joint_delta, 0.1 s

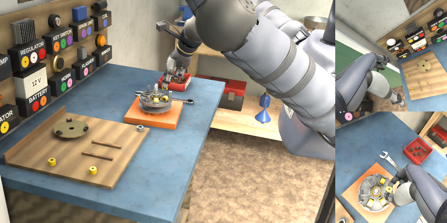R joints 121 45 -118 122 82 -83 156, 494 -191 106, 23 37 -90, 28 -91 -31, 6, tips 15 32 124, 15 61 125, 7 45 66, -10 41 59, -21 40 54. L joints 125 20 -75 65 -100 104 -132, 579 119 443, 0 0 -100, -100 -9 0, 96, tips 15 12 123, 21 -106 124, 4 -106 125, -13 -107 122, -28 -104 102. Torso joints 603. Base. Camera 331 877 570, 12 -88 -46, -98 -17 6

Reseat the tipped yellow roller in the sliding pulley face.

R504501504499506496497494t501505499i501496499m500500500r500500500l500500500 L500500500501500500500500 B500500500
